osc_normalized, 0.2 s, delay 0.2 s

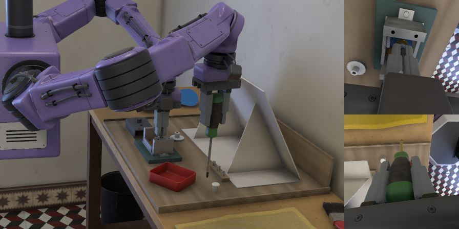R 453 -247 1074, 0 1 -100, -98 -20 0, 30. L 433 97 908, 0 0 -100, -100 -6 0, 5. Base. Camera 29 -1315 1486, 28 90 -34, 96 -27 7

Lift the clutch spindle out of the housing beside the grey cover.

[0.000, 0.000, 0.000, 0.000, 0.000, 0.000, 1.00, 0.000, 0.000, 0.128, 0.000, 0.000, 0.000, 0.99, 0.000, 0.000, 0.000]
